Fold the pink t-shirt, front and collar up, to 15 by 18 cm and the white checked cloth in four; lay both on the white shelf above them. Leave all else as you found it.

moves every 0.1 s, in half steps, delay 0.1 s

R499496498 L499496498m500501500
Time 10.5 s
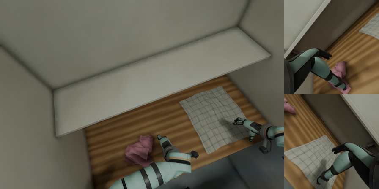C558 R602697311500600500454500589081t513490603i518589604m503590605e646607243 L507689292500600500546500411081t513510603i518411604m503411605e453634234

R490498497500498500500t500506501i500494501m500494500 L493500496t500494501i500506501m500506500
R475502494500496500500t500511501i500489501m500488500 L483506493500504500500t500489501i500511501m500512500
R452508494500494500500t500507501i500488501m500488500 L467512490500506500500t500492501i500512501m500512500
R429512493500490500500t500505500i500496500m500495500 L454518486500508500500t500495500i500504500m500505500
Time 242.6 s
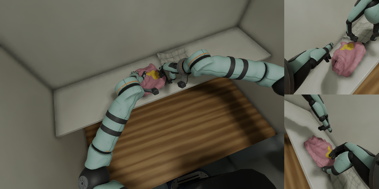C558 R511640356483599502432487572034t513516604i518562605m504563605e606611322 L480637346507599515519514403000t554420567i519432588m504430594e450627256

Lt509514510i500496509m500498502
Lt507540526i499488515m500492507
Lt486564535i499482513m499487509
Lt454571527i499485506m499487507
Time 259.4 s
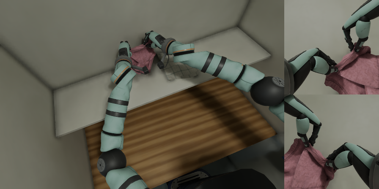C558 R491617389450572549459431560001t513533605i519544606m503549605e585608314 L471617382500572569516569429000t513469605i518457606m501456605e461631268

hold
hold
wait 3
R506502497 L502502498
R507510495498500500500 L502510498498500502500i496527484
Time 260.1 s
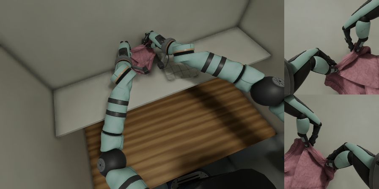C558 R491618389450572549459431560001t513533605i519544606m503549605e585609314 L471618382500572569516569429000t513469605i518457606m501456605e461631268

R505518494498500498500e494502497 L504518496496500502500
R505524494498500496500e492502497 L505524494496500500500
R507524491494500495500 L505524492494500499500
R507524487494500495500 L505522488492500501500
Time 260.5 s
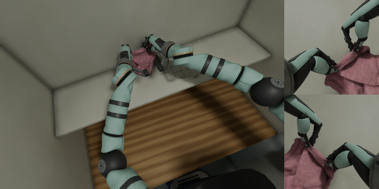C558 R492623389452574547457434562001t513533605i519544606m503549605e585610314 L471623381500575567516566426000t513469605i518457606m501456605e461633267

R510520481494500495500 L508518483492502501500
R513516475492500495500 L510516477492502499500
R513514473493498493500 L511516475490500499500
R513516473493498493500 L511514475490500499500
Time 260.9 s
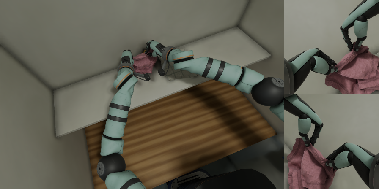C558 R493628384455578543454439564001t513533605i519544606m503548605e589612316 L473628377500579561515561422000t513469605i518457606m501456605e459635265

R513514473492500495500 L511514475490502499500
R511514473492500495500 L511512475490502499500
R511514473493498493500 L511512475490500499500
R511512473493498493500 L511514475492500499500
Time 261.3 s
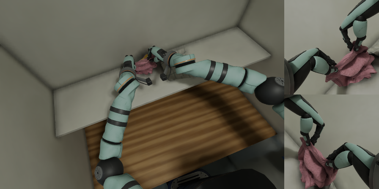C558 R495632379458583538452444568001t513533605i519544606m503548605e593615318 L475632371502583555515554418000t513469605i518457606m501456605e457636262

R511514475492498495500 L511514475492502499500
R512516477492500495500 L511514475492502499500
R512516477494500495500e508502505 L512516477492500499500
R513516475494498495500 L512516477492500499500
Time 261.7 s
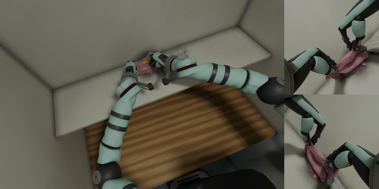C558 R497637373462586533449450570001t513533605i519544606m503548605e596616319 L477637366503587550515549414000t513469605i518457606m501456605e456638259

R513516475494498495500 L510516477492502499500
R512518479494500495500 L510516479492502499500
R510518479494500495500 L510518479492500499500
R508518477494498495500 L510518479492500499500
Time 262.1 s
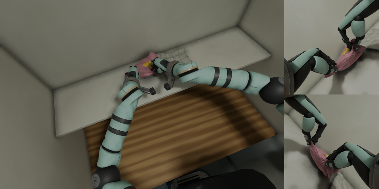C558 R498641369464588530447455572001t513533605i519544606m503548605e599618319 L478641362504589545515544412000t513469605i518457606m501456605e455639257

R510518477492498495500 L510518479492500499500
R510518479492498495500 L510518479492502499500
R510520481495500493500 L510518481492502499500
R510520481495500493500 L510520481492500499500
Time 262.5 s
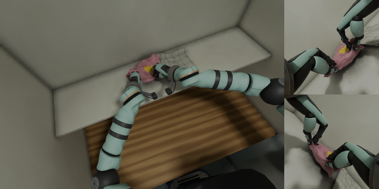C558 R500646364468591525445460573001t512533605i519544606m503548604e600620320 L480646357505592540514539409000t513469605i518457606m501456605e454641254

R510520481494498495500 L508520481492500499500
R510520481492498495500 L508520481492502499500
R510520481492500495500 L510520483492502501500
R510518483494500495500 L508518485492500501500
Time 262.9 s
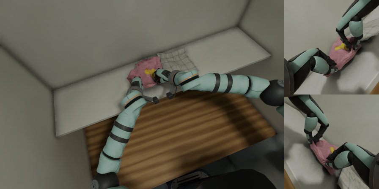C558 R501652360471594520443466575001t512533605i519544606m503548604e601622319 L481652353505594534514533407000t513469605i518457606m501456605e453642252

R507512489496500496500 L507512487494500499500
R505506492496498498500 L505508490
R505502494 L505502494498500500500
R504498496500500500500
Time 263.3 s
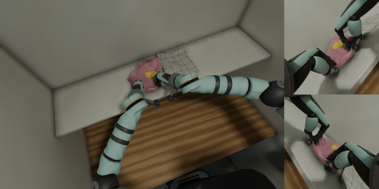C558 R502654359473595518442469575001t512532605i519544606m503548604e601623319 L482654351506595531514530406000t513469605i518457606m501456605e453643251

hold
hold
L502496498
hold
R502496498
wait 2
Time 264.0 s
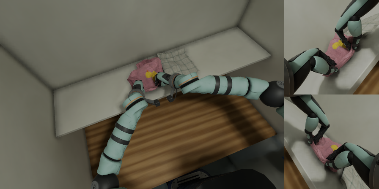C558 R502654359473595518442469575001t512532605i519544606m503548604e601623319 L482654351506595531514530406000t513469605i518457606m501456605e453643252

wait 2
R504498498t505533482i496476487m501492496 L502498496t505465481i497523487m503509495
R504502496t502516492i499492496m501499498 L504500496t502482492i499509495m502501498
R507506495t501496498i499508499m500508500 L505504494t500503498i500490500m501490500
R507506495t500488499i499515500m500510501 L505506494t500511499i499485500m501487500
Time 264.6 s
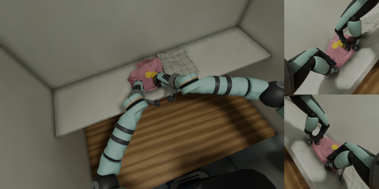C558 R502655358473595518442469575003t513533604i519546606m504551604e601624319 L482655351506595531514530406002t513468604i519455606m503453604e453643251

R504504496t500485500i498516499m500510501 L505504494500502498500t500514500i499484499m501487501
Rt500489501i499510499m500505501 L504502496t500510500i499491499m501493500
R504498496t500496501i500503500m500501501 L502500496500500500500t500504500i500497500m500498500
Ri500499500
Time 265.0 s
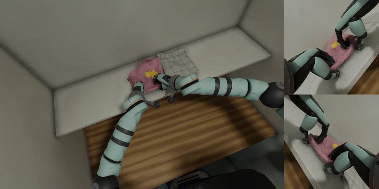C558 R502656358473595518442469575025t513522604i517560605m504559606e602625319 L482656350507595531514530406025t513478604i518440605m503441605e453644250

Rt500497501m500499500 Li500501500
Ri500499500 Lt499503501i500501500
hold
Rt499496500 Lt499504501
hold
Rt499495501 Lt499505501
R502498498t499495501 L504498498
R503492494498500498500 L505492494498500500500t499505501
R505486490496498498500 L505484490496500502500t499505501
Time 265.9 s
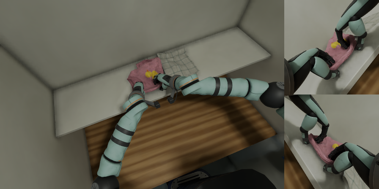C558 R502656358473595518442470575025t513521604i517559605m504558605e601624319 L483656350507595531514530405025t513479604i518441605m503441605e453644250

R507474489494498497500t500498500e504478504 L505472488494500501500t500502500
R509462489494500495500t500502500e499466506 L505462486494500499500t500498500
R513458489494500495500e499468506 L503458486494500499500
R515460493e508478505 L499458488494502499500
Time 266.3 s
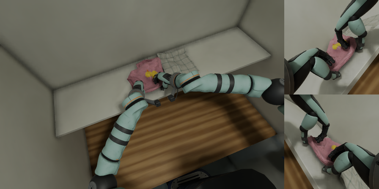C558 R503650356476596514440474576028t512518605i517559605m504558605e602618321 L483650348507596526514525404028t512482605i518441605m503441605e451639252

R518460498498498498500e510482505 L495460489
R522464498 L493464491
R526466501 L491466491
R530468503 L489468489
